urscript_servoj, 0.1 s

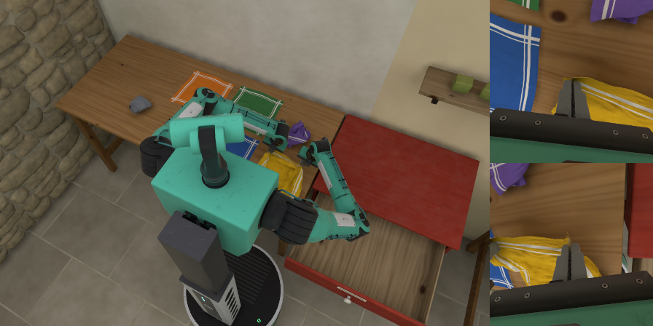R joints 33 28 -52 89 53 -75 40, 576 -115 885, 7 32 -94, 4 -95 -32, 2. L joints 70 12 -109 78 65 -77 77, 577 58 882, 8 25 -96, 3 -97 -25, 2. Torso joints 832. Base. Camera -332 -339 2385, 44 27 -85, 47 -88 -4
servoj([0.5722, 0.4865, -0.8998, 1.5460, 0.9213, -1.3025, 0.6965]) # right
rq_move(250) # right
servoj([1.2261, 0.2123, -1.9067, 1.3598, 1.1351, -1.3417, 1.3470]) # left
rq_move(250) # left
set_torso([0.832])
set_base([0.000, 0.000, 0.0000])

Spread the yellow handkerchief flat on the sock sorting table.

servoj([0.6179, 0.4296, -0.9283, 1.4366, 0.8873, -1.3210, 0.6826]) # right
rq_move(255) # right
servoj([1.1976, 0.2081, -1.8808, 1.2638, 1.1585, -1.2829, 1.2548]) # left
rq_move(252) # left
set_base([0.000, 0.000, -0.0001])
